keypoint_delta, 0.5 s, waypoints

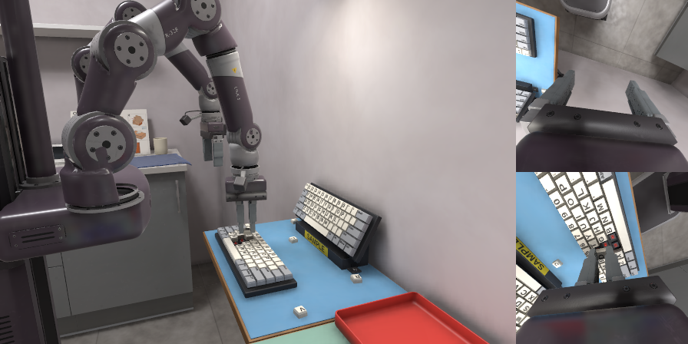R -33 306 743, 0 100 0, -99 0 -10, 17. L -149 192 1032, 0 100 0, -44 0 90, 94. Base. Camera 369, 0 22 98, 100 2 0

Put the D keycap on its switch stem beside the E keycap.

R487517513493499508505499496 L500500500 B500500500
